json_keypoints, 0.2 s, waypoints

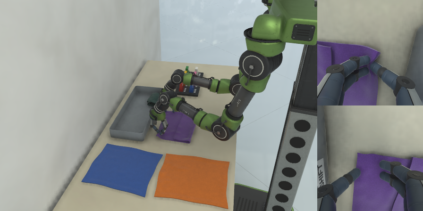R 595 -131 34, -7 -3 -100, -92 -39 7, 34, tips 0 -26 146, 12 25 146, -12 25 147. L 568 81 29, -8 -1 -100, 99 12 -8, 0, tips 0 8 145, 12 -8 146, -12 -9 146. Base. Camera 5 1274 1080, 36 -75 -55, -91 -40 -4
{"right": {"points": [603.5, -127.6, 153.7, 620.1, -121.0, 32.0, 570.6, -141.8, 36.0], "thumb": [0.0, -26.1, 145.5], "index": [11.5, 25.1, 146.4], "middle": [-11.5, 24.5, 146.8]}, "left": {"points": [577.0, 81.7, 148.7, 577.8, 81.9, 28.3, 558.0, 79.5, 29.8], "thumb": [0.0, 8.2, 145.3], "index": [11.5, -8.5, 146.2], "middle": [-11.5, -8.8, 145.8]}, "base": [0.0, 0.0, 0.000]}

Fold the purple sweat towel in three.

{"right": {"points": [609.8, -124.8, 155.9, 627.7, -118.1, 34.4, 576.7, -137.0, 38.1], "thumb": [0.0, -26.6, 145.5], "index": [11.5, 25.2, 146.3], "middle": [-11.5, 24.3, 146.5]}, "left": {"points": [577.1, 81.8, 148.5, 577.9, 82.0, 28.1, 558.1, 79.5, 29.6], "thumb": [0.0, -4.8, 139.1], "index": [11.5, 1.8, 142.3], "middle": [-11.5, -0.3, 142.2]}, "base": [0.0, 0.1, 0.000]}
